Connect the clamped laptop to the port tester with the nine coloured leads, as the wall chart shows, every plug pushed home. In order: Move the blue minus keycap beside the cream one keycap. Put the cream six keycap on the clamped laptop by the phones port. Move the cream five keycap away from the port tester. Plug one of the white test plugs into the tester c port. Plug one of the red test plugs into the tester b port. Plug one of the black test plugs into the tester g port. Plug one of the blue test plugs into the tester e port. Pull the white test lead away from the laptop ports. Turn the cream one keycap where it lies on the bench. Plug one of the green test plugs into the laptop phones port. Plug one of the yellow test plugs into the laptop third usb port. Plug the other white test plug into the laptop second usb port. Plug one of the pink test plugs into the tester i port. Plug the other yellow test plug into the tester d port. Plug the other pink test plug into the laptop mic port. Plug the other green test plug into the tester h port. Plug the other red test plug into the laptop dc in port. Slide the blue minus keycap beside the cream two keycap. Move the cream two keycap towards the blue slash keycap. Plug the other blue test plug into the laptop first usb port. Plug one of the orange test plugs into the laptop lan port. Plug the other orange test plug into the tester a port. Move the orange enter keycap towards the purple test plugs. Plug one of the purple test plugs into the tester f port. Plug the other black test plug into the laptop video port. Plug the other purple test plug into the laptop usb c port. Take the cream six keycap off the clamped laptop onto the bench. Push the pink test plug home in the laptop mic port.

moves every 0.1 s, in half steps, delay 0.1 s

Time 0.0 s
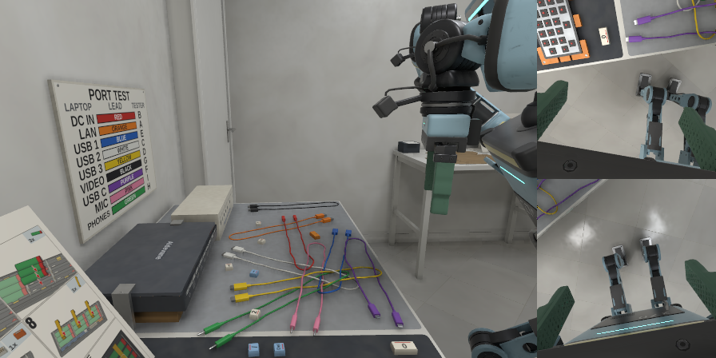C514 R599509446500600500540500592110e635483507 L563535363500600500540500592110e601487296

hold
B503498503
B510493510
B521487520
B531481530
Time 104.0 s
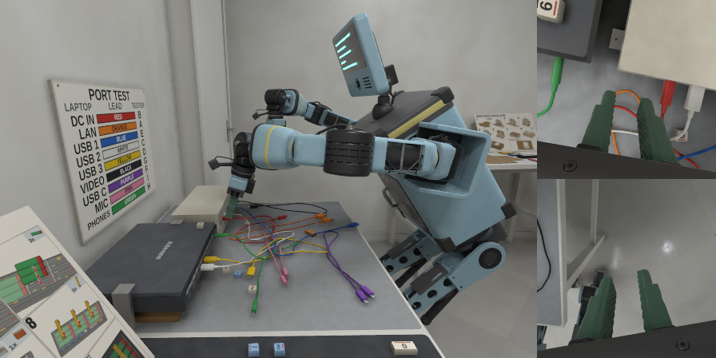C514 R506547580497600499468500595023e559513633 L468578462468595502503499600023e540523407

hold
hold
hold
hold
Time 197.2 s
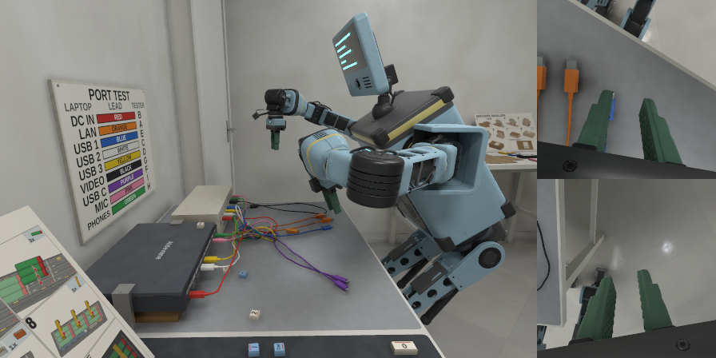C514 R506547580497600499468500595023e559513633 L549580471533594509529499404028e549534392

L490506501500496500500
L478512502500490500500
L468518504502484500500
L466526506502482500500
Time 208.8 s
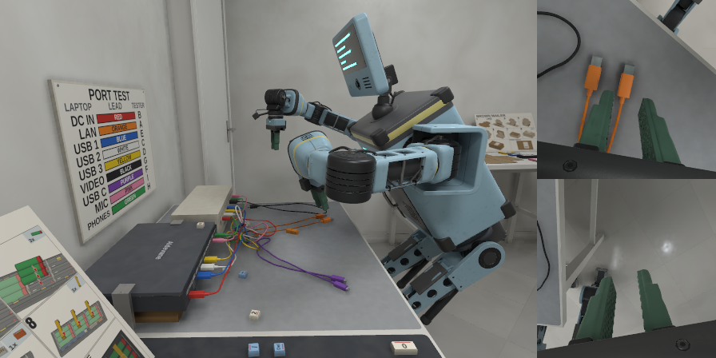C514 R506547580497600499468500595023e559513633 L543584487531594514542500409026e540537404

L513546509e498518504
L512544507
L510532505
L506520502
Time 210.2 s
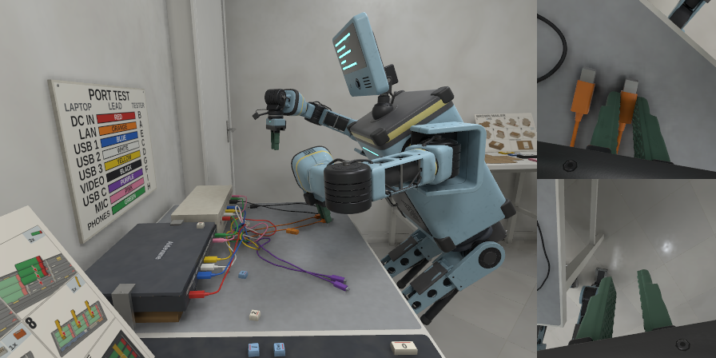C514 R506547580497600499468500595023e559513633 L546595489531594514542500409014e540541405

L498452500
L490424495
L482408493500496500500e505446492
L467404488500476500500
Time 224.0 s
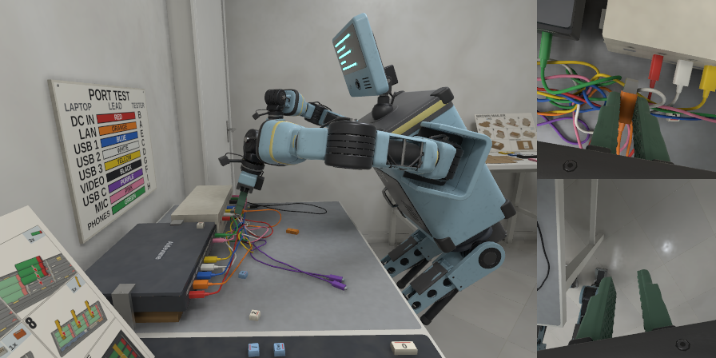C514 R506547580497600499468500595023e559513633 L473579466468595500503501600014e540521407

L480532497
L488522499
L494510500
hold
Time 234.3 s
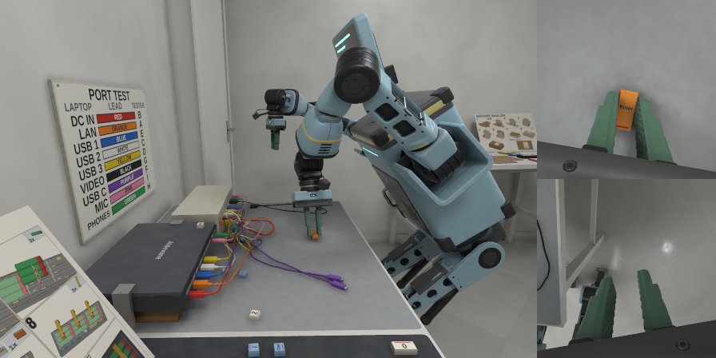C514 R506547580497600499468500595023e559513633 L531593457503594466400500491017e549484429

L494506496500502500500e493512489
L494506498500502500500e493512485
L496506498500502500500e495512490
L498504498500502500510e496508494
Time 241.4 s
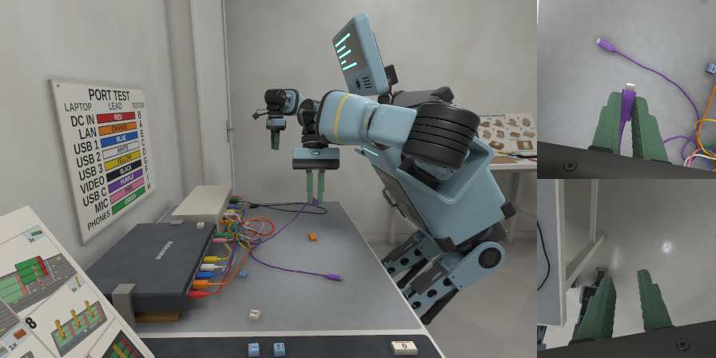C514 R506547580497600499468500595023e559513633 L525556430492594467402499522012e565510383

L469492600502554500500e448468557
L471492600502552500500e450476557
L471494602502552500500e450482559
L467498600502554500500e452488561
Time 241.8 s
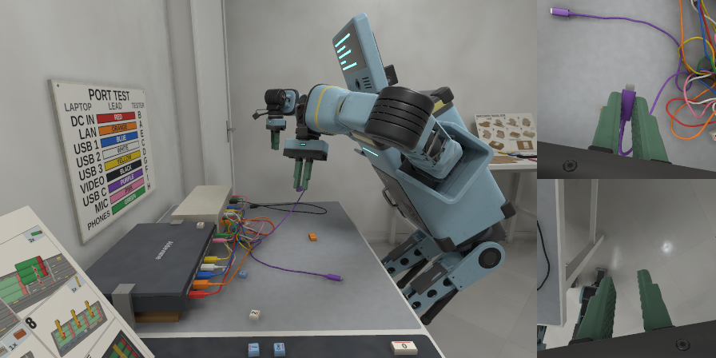C514 R506547580497600499468500595023e559513633 L518554452480594473419500559012e554504397

L461502600502554500500e454494563
L453510595502554502500e458502559
L448516591502554502500e460510557
L442522586502554500500e460520553
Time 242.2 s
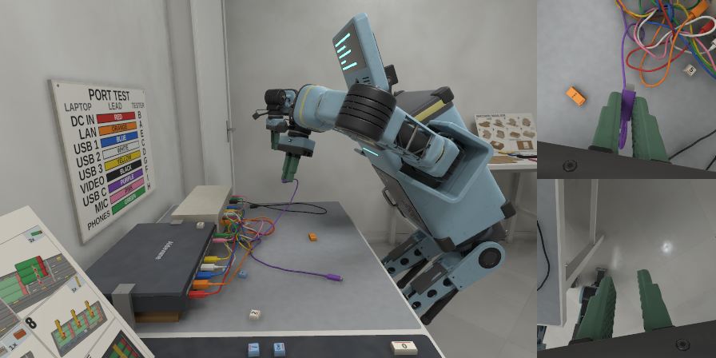C514 R506548580497600499468500595023e559513633 L509555474471594484450499587012e544504410

L438526582502554500500e462526552
L436530580502552502500e467526550
L435534576502550502500e468530552
L431540567500534500500e470532556
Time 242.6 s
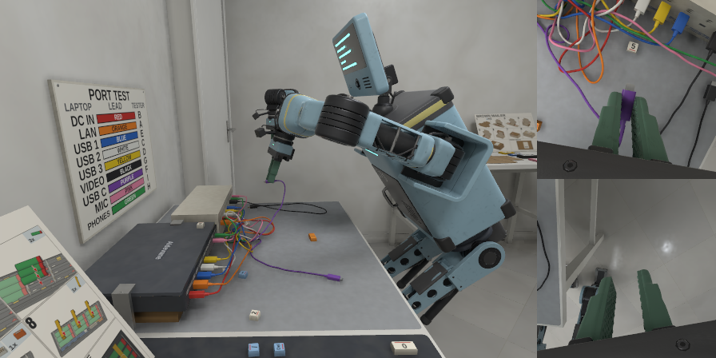C514 R506547580497600499468500595023e559513633 L496561493467594498489499599012e536510422

L428546555500516500500e472532562
L423552541
L424560527
L433562515
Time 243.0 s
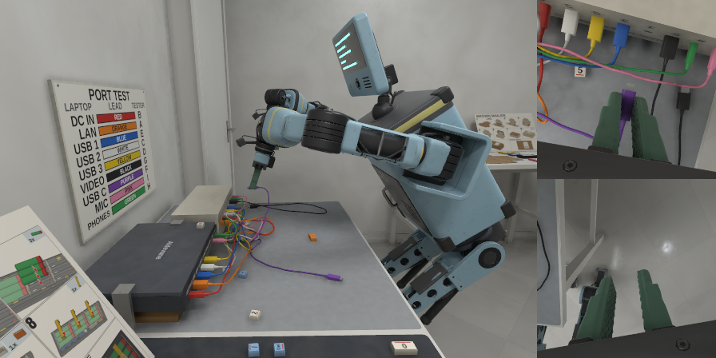C514 R506547580497600499468500595023e559513633 L480571504468595502501499600012e530519436

L443556508
L460542503
L476530498
L488516495
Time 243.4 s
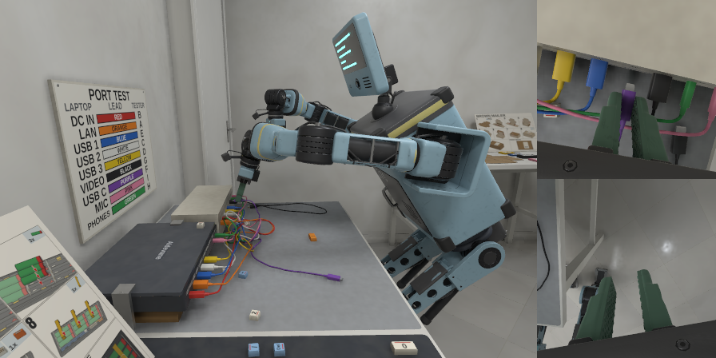C514 R506547580497600499468500595023e559513633 L469582507468595502501498600012e528525441

hold
hold
hold
L498500500500500502500
L496502500
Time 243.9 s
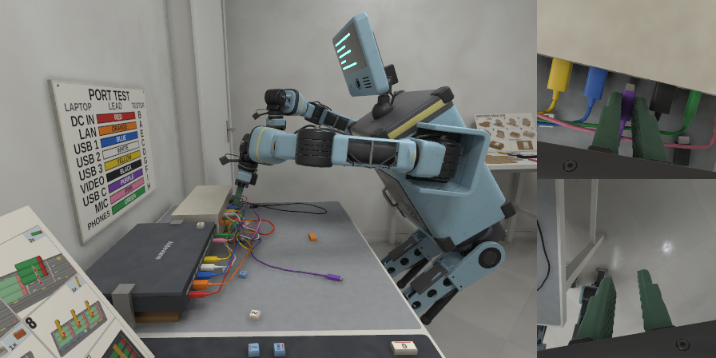C514 R506547580497600499468500595023e559513633 L468584506467594502500498600012e528526441

L494504500498502502500
L494506500
L494504502
L492502501
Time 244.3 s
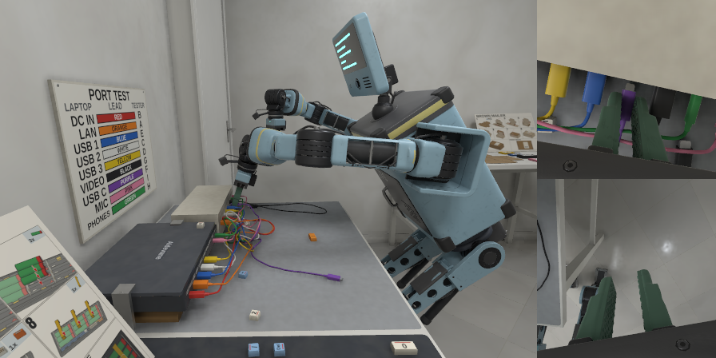C514 R506547580497600499468500595023e559513633 L467585506466594501501499600012e528527442

L490500499
L488500499
L486502499
L484502499
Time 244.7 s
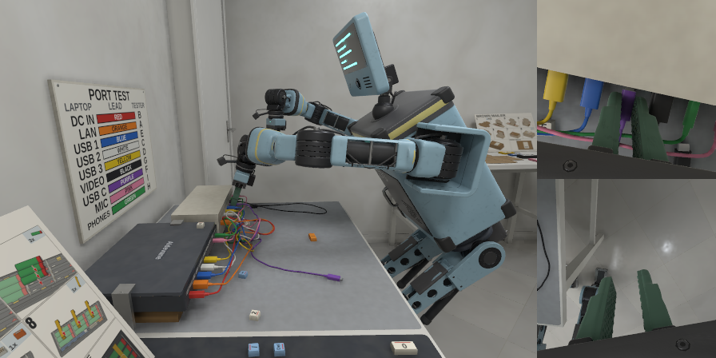C514 R506547580497600499468500595023e559513633 L466584507467594501501499600012e528527444

L482502499
L478502498e499498508
L478502498e499492510
Le500498504
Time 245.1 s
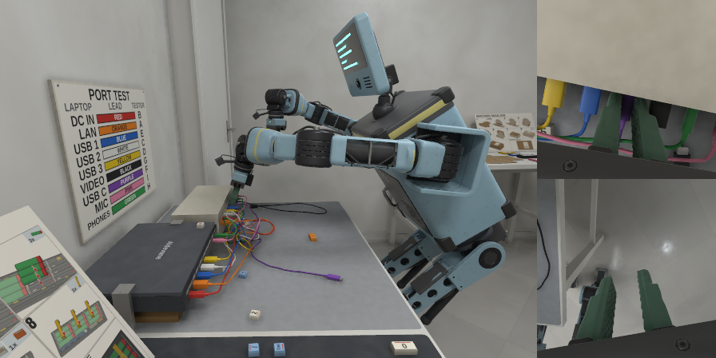C514 R507547580497600499468500595023e559513633 L465584507468595501502500600012e528526445

hold
hold
L490502497
L494502498500500504510
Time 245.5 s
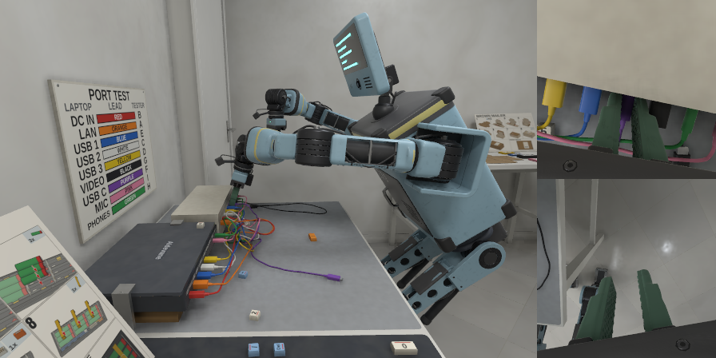C514 R506547580497600499468500595023e559513633 L465584507468595501502499600012e528526445

L496502498500500504507
hold
hold
L502496500
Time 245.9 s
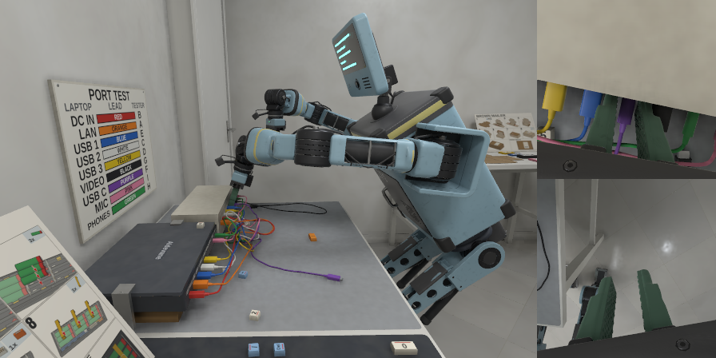C514 R506547580497600499468500595023e559513633 L464585506466594501501500600019e528526444

L500482500
L504470502
L521472513500496500500
L542478527500494500511
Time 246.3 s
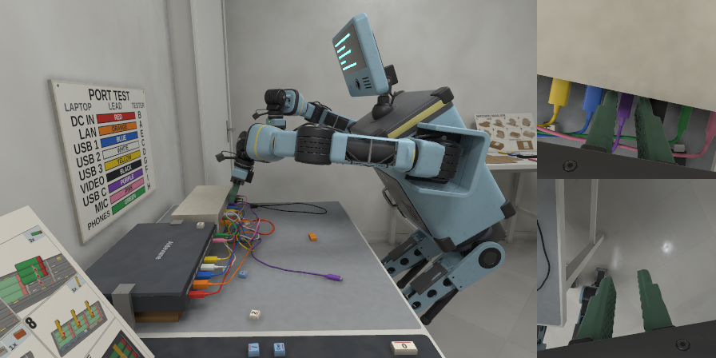C514 R506547580497600499468500595023e559513633 L466580507466594501500500600019e528524444

L557490548500494500500
L564500565500492500500e501484540
L565506573498490500500
L561508570498490500500
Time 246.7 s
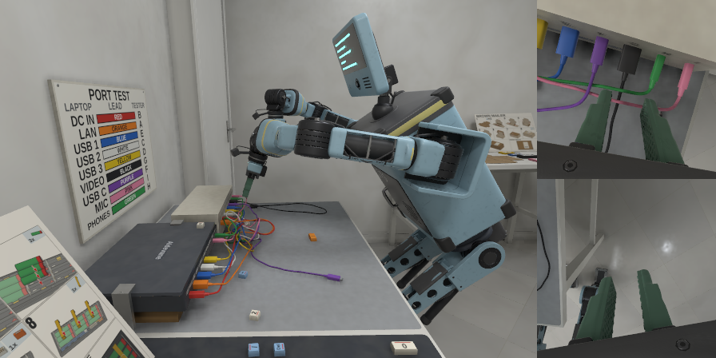C514 R506547580497600499468500595023e559513633 L480579520466594498494500600030e529521451

L548508555500492500500
L532504534
L515502517
hold
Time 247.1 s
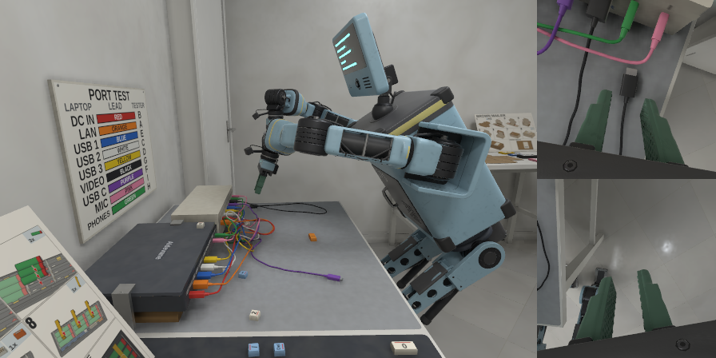C514 R506547580497600499468500595023e559513633 L487580529466594496491500600030e529521458

L500500500
hold
L500502500
L494510500500496500500
L488522501500494500500
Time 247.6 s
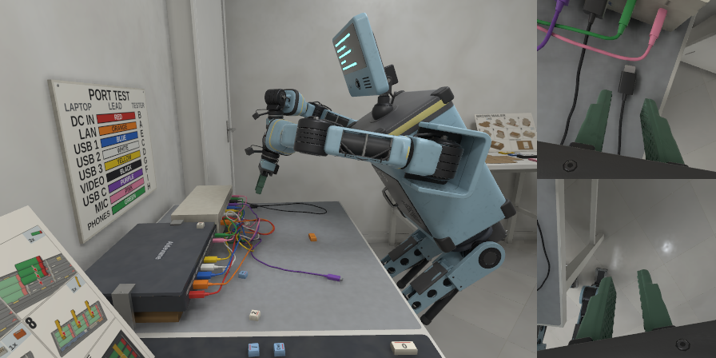C514 R506547580497600499468500595023e559513633 L487581529466594496489500599030e529522459

L484536501500494500500
L484544499e497522510
L486548497502498500500e498520504
L486544497
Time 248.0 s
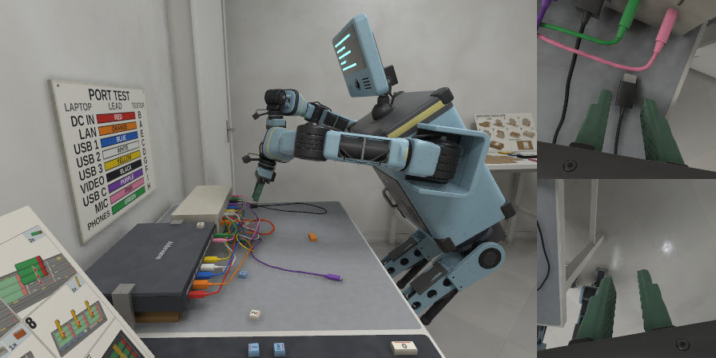C514 R506547580497600499468500595023e559513633 L484590529466594495486500599030e529527460

L488532497
L494522500
hold
L500502500
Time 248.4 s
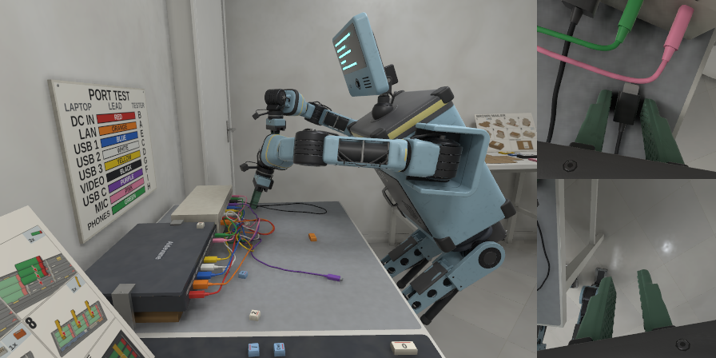C514 R506547580497600499468500595023e559513633 L482595529466594496486500599030e529529461

L500502500500500500470
hold
hold
hold
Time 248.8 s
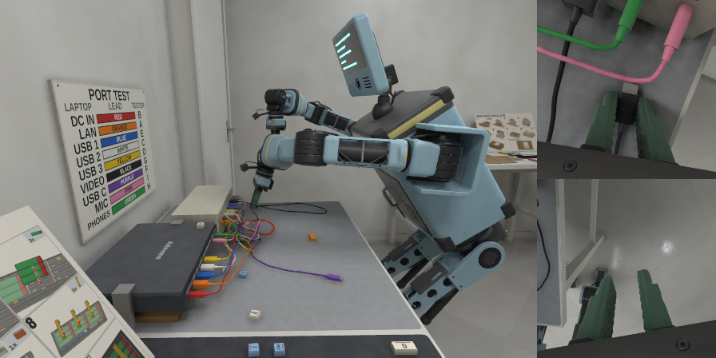C514 R506547580497600499468500595023e559513633 L482595529466594496486500599019e529529461

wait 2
L518490503
L534474504
L528440498
Re500500500 L515414489e505448482
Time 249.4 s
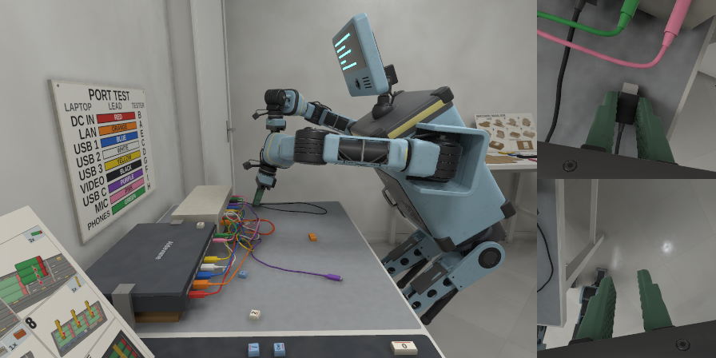C514 R506547580497600499468500595023e559513633 L487591529466594496486499599019e529525459

L503412462
L494426435498502500500
L492440417500504500500
L492450409500504498500e510474414
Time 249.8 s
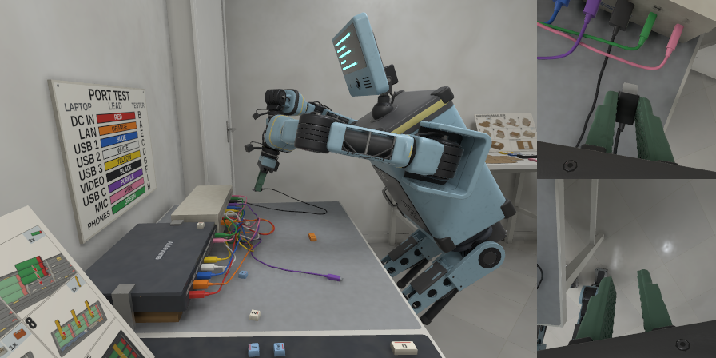C514 R506547580497600499468500595023e559513633 L487573519465594496487500599019e530516446

L492456405500504498500e516474413
L490462405500504500500e520480415
L491472401500504500500
L493480399
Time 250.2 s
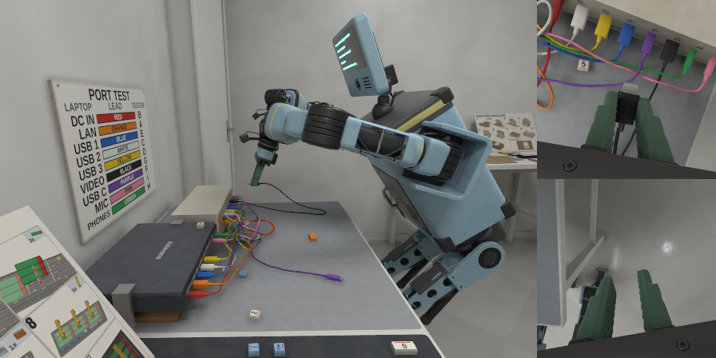C514 R506547580497600499468500595023e559513633 L485563498465594498491499600019e534512426

L493488397498504498500
L493496397e534506420
L493500395500504500500e540506421
L493500395500504500500e541512425
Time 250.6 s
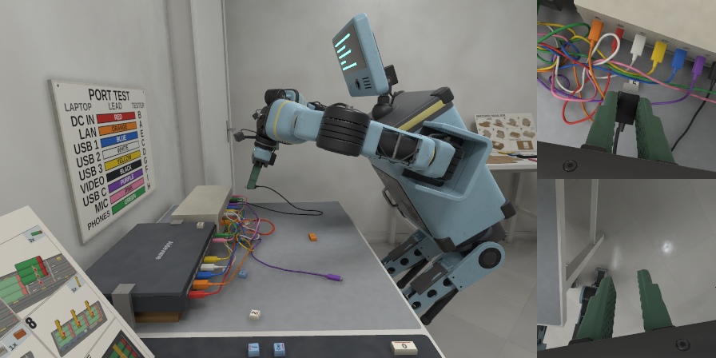C514 R506547580497600499468500595023e559513633 L484561475466594498494499600019e542513407

L493502395500504500500e543518429
L491502397e547516433
L489508399500504500500e544516443
L485514401
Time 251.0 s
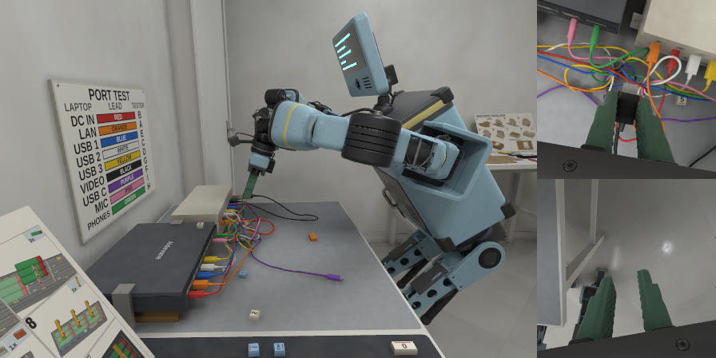C514 R506547580497600499468500595023e559513633 L482562452466594500497499600019e552517392

L479528404500504500500
L472540410
L466550415498502500500
L463554421498502500500
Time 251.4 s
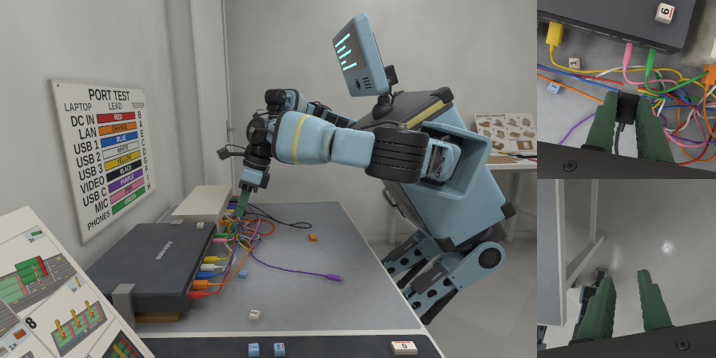C514 R506547580497600499468500595023e559513633 L477569431466594501500499600019e557524385

L464556435e500520496
L467554454e496516500
L474542476e492514505
L483530491500500500500
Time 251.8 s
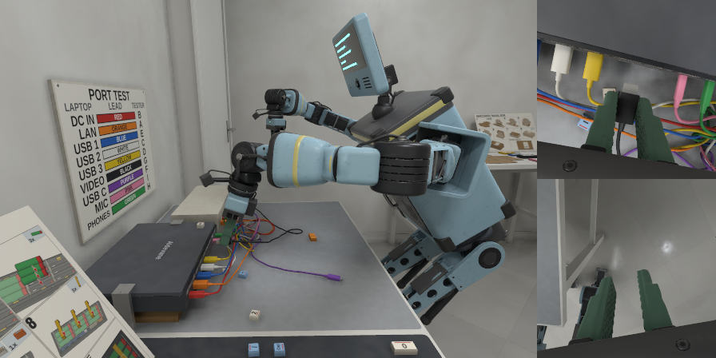C514 R506547580497600499468500595023e559513633 L469581418466594501500499600019e557528385

L490514497
hold
hold
hold
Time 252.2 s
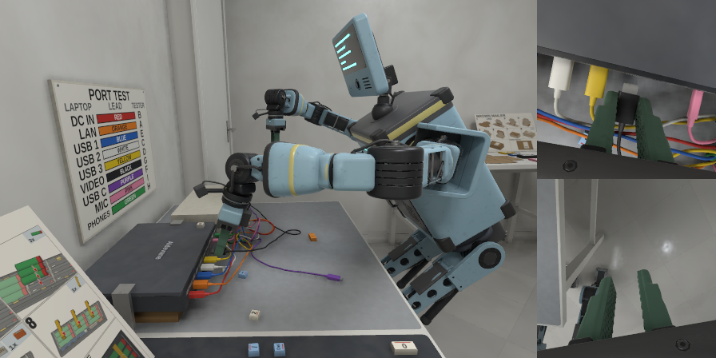C514 R506547580497600499468500595023e559513633 L467584418466594501500499600019e556529386

L500500502
L496502502
L494504502
L494504502500502500500
L494502502
